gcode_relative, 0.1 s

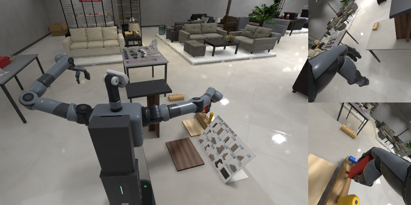R 512 -729 925, 5 -1 -100, 100 4 5, 35, tips 12 20 123, 26 70 125, 6 73 126, -14 63 121. L 492 337 1252, -1 1 -100, -82 57 1, 73, tips 17 -2 124, 28 -91 125, 6 -91 125, -17 -91 121. Base. Camera -686 -196 1799, 83 -2 -56, -4 -100 -1

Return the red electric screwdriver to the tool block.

T1 G91 G1 X0.0 Y0.2 Z-5.9 A0.0 B0.0 C0.0 S20.0
T2 G91 G1 X0.0 Y0.0 Z0.0 A0.0 B0.0 C0.0 S72.0
